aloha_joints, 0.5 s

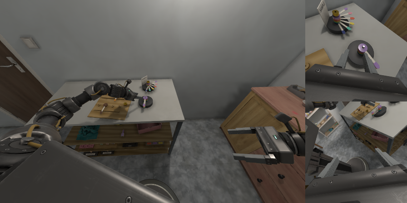R joints 52 65 -39 131 -62 28 -95, 381 -203 247, -6 83 -56, 97 -9 -24, 110. L joints 38 54 -39 99 -46 -21 -110, 633 341 94, 68 -35 -65, -49 -87 -4, 42. Torso joints 752. Camera 126 28 630, 65 25 -72, 36 -93 0
[0.669, 0.944, -0.673, 1.727, -0.800, -0.375, -1.911, 0.39, 0.912, 1.130, -0.674, 2.283, -1.084, 0.482, -1.667, 1.00, 0.752]

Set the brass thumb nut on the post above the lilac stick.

[0.468, 1.151, -0.614, 1.734, -0.669, -0.190, -1.930, 0.39, 0.912, 1.129, -0.674, 2.283, -1.085, 0.482, -1.666, 1.00, 0.752]
